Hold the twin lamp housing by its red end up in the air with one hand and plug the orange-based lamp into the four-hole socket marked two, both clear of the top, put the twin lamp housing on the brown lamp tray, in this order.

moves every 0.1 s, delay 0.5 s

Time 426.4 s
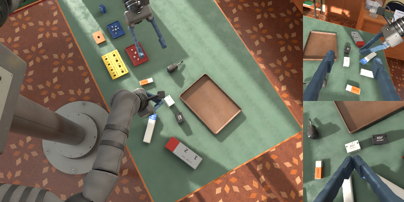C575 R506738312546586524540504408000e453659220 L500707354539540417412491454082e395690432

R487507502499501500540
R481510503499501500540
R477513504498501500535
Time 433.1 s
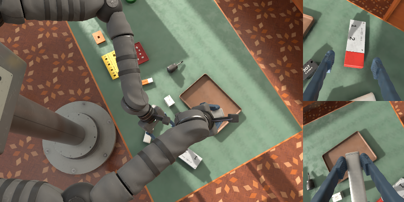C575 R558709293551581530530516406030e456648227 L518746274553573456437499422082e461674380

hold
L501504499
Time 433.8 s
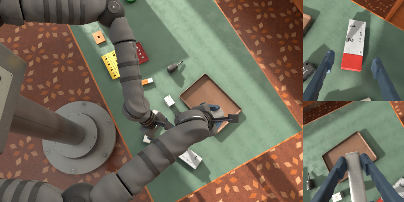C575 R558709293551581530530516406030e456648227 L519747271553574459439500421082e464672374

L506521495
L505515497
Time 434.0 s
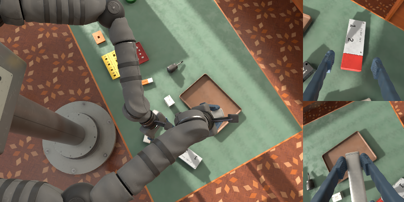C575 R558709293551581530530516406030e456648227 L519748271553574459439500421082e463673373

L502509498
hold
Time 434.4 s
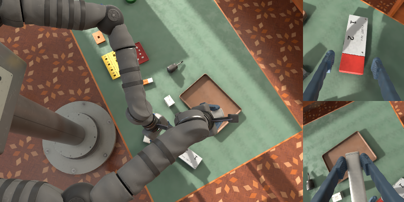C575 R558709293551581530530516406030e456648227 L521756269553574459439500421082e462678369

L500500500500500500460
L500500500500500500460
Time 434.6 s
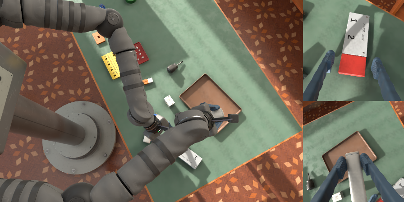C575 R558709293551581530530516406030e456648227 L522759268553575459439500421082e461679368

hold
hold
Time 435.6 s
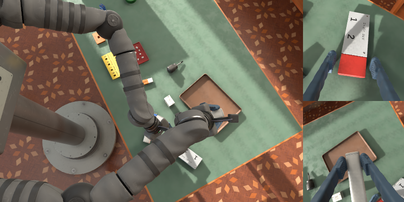C575 R558709293551581530530516406030e456648227 L522760268553574459439500421064e461680367

hold
hold
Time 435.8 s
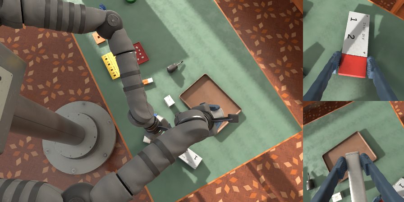C575 R558709293551581530530516406030e456648227 L522760268553574459439500421054e461680367

hold
L500497500
R501500500 L500492500
R502501501499499500500 L500484500
R503501501 L500476501500501500500e507482507
R503502501498499499500 L500467505501504499500
R503502501498499499500 L498459509501507500500
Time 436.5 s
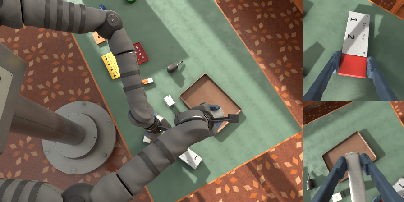C575 R558709293551581530530516406030e456648227 L522760268553574459439500421054e461680367

R502502501497499499500 L495453516502512500500
R503502501497498499500 L494450522503516500500
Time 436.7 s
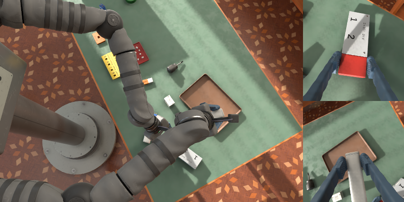C575 R558709293551581530530516406030e456648227 L522759268553575459439500421054e461680367

R503502500497498499500 L492448528504520500500
R502503500 L491447531504522500500e502444542
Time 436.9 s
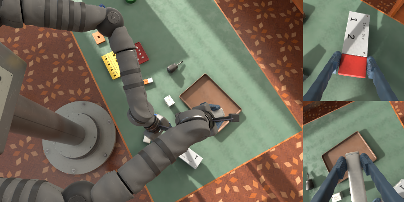C575 R559709293551581530531515406030e456648228 L522755268553575459439500421054e462678368

R502503500498499499500 L490446533504523500500
R501503500498499499500 L490446533504524500500
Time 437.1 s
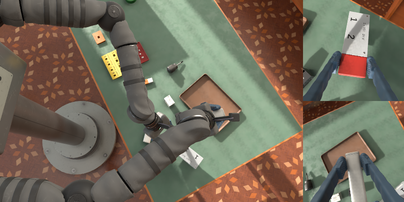C575 R559709293551581529531514406030e456648229 L522749270551575458436501423054e464673371

R501502500498499499500 L490449531504522500500
L491454527503520500500
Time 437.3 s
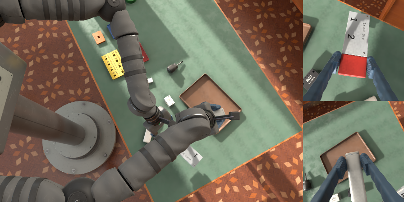C575 R559710293551581528532512406030e456648230 L521741273548575455429502429054e465667376

R500500500499499500500 L493464520502516500500
R499500500 L495474514502512500500
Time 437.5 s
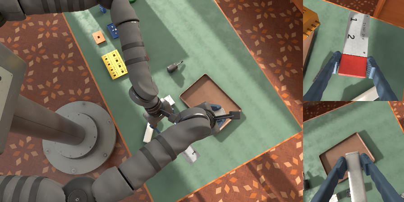C575 R560710293551581528533511406030e456648231 L520733278542577451421504438054e465659383

L497485508
hold
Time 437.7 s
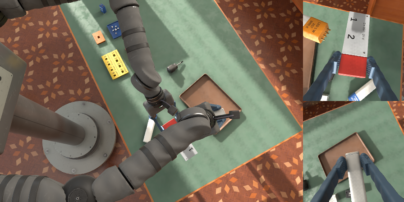C575 R560711293552581527534510406030e456648231 L518725283536578448414506449054e465650389

hold
hold
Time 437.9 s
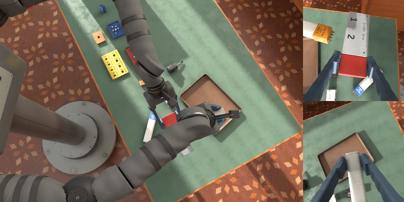C575 R560711293552581527534509406030e456648231 L517718287530579447409507458054e463643394

hold
R498500499 L500499500499500500500
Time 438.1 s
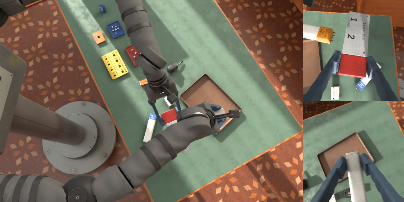C575 R560711293551581527535509407030e456648232 L516714290527579446407507464054e462640397

R495501498
R492501497
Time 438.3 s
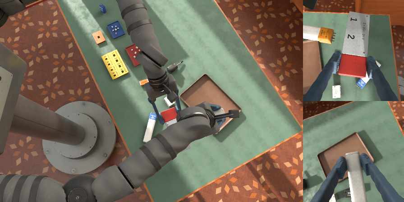C575 R560711293551581527535509407030e456648232 L516713290526580446406507466054e462639398

R489502496 L500500500
R489502495500500501500
R490501496
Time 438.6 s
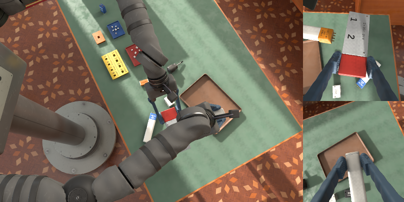C575 R560711293551581527535509407030e456648231 L516713290526580446406507466054e462639398

R492501497
hold
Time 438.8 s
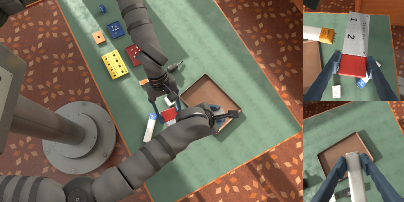C575 R559711293552581527535509407030e456648231 L516713290526580445406507466054e462639398

R497500499
hold
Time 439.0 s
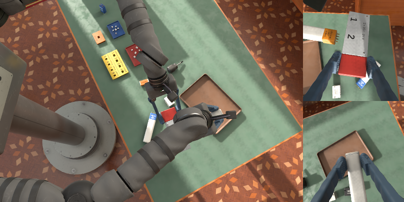C575 R557711292552581527535509407030e456648228 L516713290526579445406507466054e462639398

hold
hold
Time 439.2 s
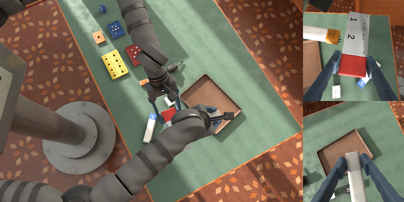C575 R556712292551582527535509407030e456648226 L516713290526579445406507466054e462639398

R498500500
R497501500499499501500
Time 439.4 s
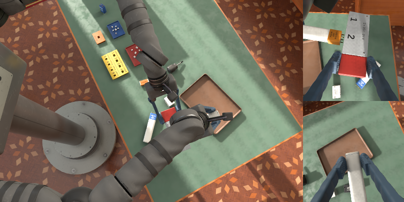C575 R555712291551582527535509407030e455648225 L516713290526579445406507466054e462639398

R496501499
R496501499 L501499501500499500500
R496501499 L502499502500498499500
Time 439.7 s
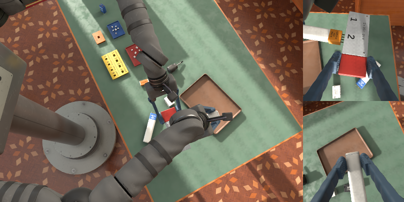C575 R555712291551582527535509407030e455648224 L516713290526579445406507466054e462639398

R496501498 L504498503500496499500
R495502498500500501500 L506498503500495498500
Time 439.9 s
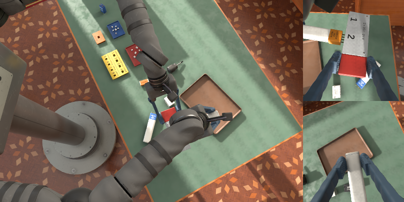C575 R555712291551582527535509407030e455648224 L516713290526579445406507466054e462639398

R494502498 L508497504500494497500
R493503497499500502500 L510497505500493497500
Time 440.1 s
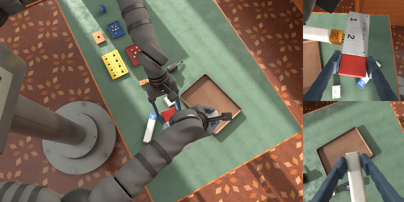C575 R554712291550582526535508407030e455647224 L516713290526579445406507466054e462639398

R491504497 L512496507500492497500
R490504497 L513496507500492497500
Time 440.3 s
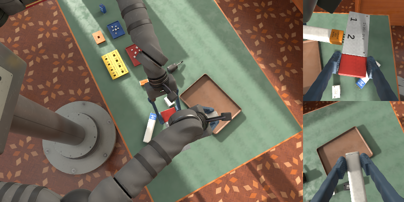C575 R554712291550582526535508407030e455647223 L515713290526580445406507466054e462639398

R490504497 L514496507500492497500
R490503497 L513497507
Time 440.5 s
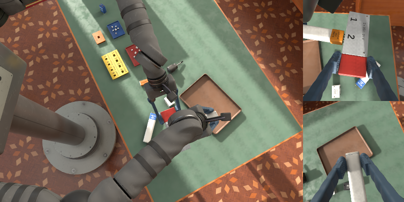C575 R554712291550582527535509407030e455647223 L515713290527580445407507465054e462639398

R491503498499501503500
R492503498
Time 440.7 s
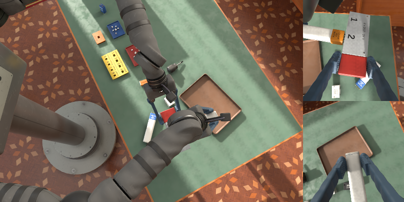C575 R553712291550582527535509407030e455647222 L515713290528579446407508464054e462639398

hold
hold
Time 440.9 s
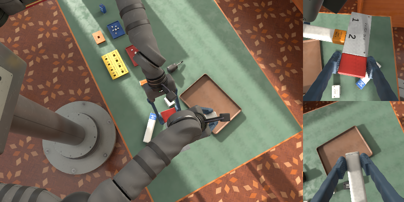C575 R553712290550582527536508407030e455647222 L515713290529579446408508463054e462639398

L512497506501491497500
L511497505501490497500
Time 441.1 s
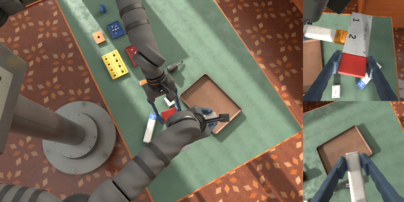C575 R552712290550582527535508407030e455647221 L516712290529579446408508462054e462639398

R494502499 L510498505
R495502499499500501500 L509498504500494499500
R496501499 L507499504500496499500
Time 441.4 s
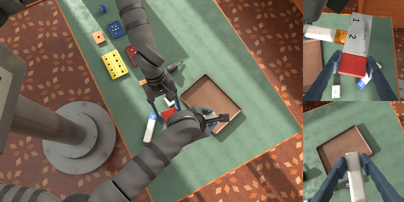C575 R552712290550582526535509407030e455647221 L515712290529579446408508462054e462639398

R497501499500500500500 L504499502500498500500
R499500500 L502499501500499500500
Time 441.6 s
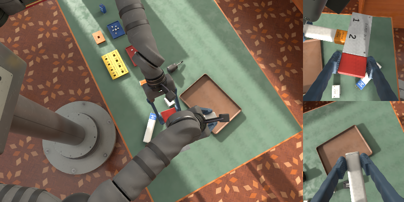C575 R552712290550582526535509407030e455647221 L515712290530579446408509461054e462639398

R500500500 L501499500499500501500
R501499500 L500500499499501501500
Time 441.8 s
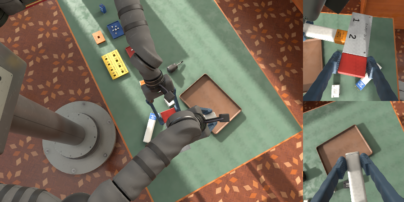C575 R552712290550583527535509407030e455647221 L515712290532579447409509459054e462639398

R501499500500500499500 L498500499
hold
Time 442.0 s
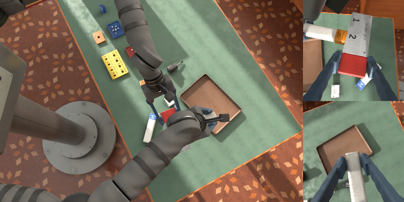C575 R552712290550583526535509407030e455647221 L515712290532579447409509459054e462639398

hold
L498500499500502501500
hold
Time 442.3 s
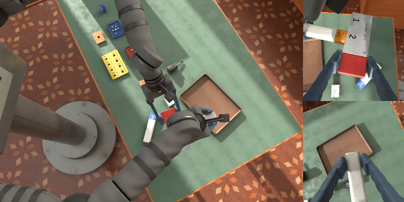C575 R552712290550583527535509407030e455647221 L515712290531579447409509459054e462639398

hold
hold
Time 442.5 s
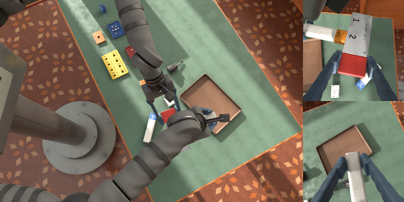C575 R552712290550583526535509407030e455647222 L515712290531578446409508459054e462639398

hold
L499500499500500500500
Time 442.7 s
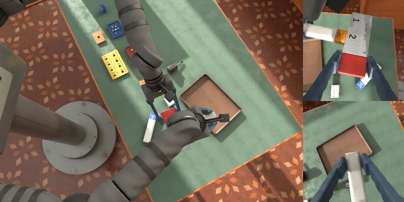C575 R552712290550582527535509407030e455647221 L515712290531578446409508459054e461639398

R500500500500500500524 L500500500
hold
